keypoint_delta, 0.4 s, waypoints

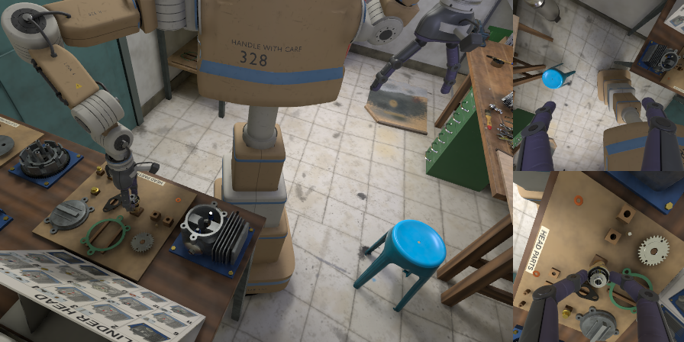R -271 726 516, 0 100 0, 10 0 -100, 28, tips 0 -23 145, 0 22 146. L 340 305 527, 0 100 0, -100 0 -9, 126, tips 0 75 146, 0 -74 147. Base. Camera 790, 8 74 67, 99 -10 0

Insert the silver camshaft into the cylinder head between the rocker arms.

R528461491502501486499501516t500526489i500463481 L500500500499500501499500501 B500500500
